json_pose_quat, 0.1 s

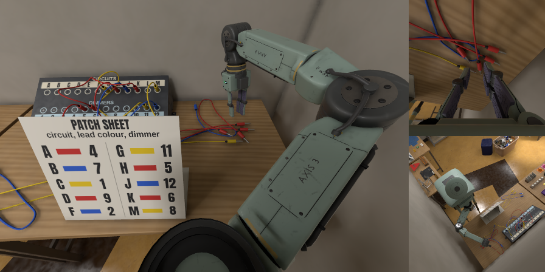R 721 -144 933, -18 -11 -98, 41 -91 3, 28. Base. Head -2 47. Camera 236 -3 1312, 68 -2 -73, -3 -100 0
{"arm": {"position": [0.721, -0.144, 0.933], "rotation": [0.036, 0.973, 0.205, -0.102], "gripper": 0.028}, "base": [0.000, 0.000, 0.000], "head": [-0.034, 0.820]}

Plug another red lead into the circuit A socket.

{"arm": {"position": [0.720, -0.148, 0.914], "rotation": [0.096, 0.962, 0.212, -0.143]}}
